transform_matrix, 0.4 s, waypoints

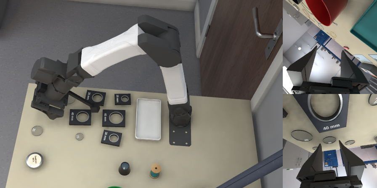R 463 -286 800, 50 0 -87, -2 100 -1, 54. L 293 347 895, 76 -43 -49, 13 84 -52, 75. Camera 265 399 1951, -5 -56 -83, -100 -3 9
right matrix: -0.867 -0.018 0.498 0.463 -0.019 1.000 0.003 -0.286 -0.498 -0.007 -0.867 0.800; gripper: 0.054
left matrix: -0.634 0.135 0.761 0.293 -0.331 0.842 -0.425 0.347 -0.699 -0.522 -0.490 0.895; gripper: 0.075

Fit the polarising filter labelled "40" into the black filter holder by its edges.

right matrix: -0.867 -0.018 0.498 0.465 -0.019 1.000 0.003 -0.285 -0.498 -0.007 -0.867 0.797; gripper: 0.050
